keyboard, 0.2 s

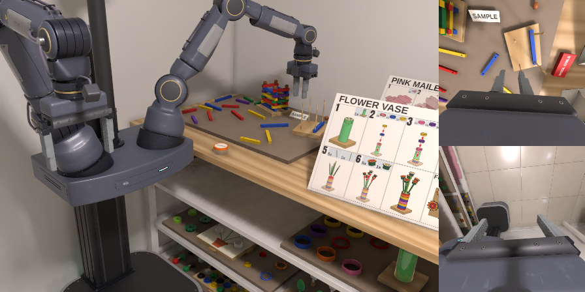R -269 337 746, 0 100 0, -71 0 -70, 110. L 310 442 1545, 1 100 0, 66 0 -75, 28. Base. Camera 1426, 0 39 92, 100 0 0

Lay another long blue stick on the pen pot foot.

L> a34 f5 w15 e8
